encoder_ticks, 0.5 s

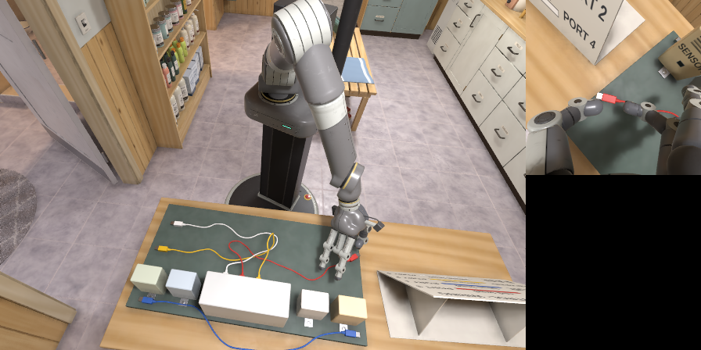R joints -27 46 30 124 48 -24 26, 378 460 64, 25 42 -87, 92 -37 9, 31, tips 0 -28 158, 30 115 164, 0 26 161, -30 116 164. Torso joints 843. Base. Camera 850 355 886, -56 -28 -78, -49 87 4
1743,2574,2392,3458,2594,1774,2346,31,0,-28,158,30,115,164,0,26,161,-30,116,164,843,0,0,2048

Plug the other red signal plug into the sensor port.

1994,2686,2510,3378,2201,2102,2025,31,0,-29,158,30,124,157,0,25,161,-30,124,157,843,0,0,2048
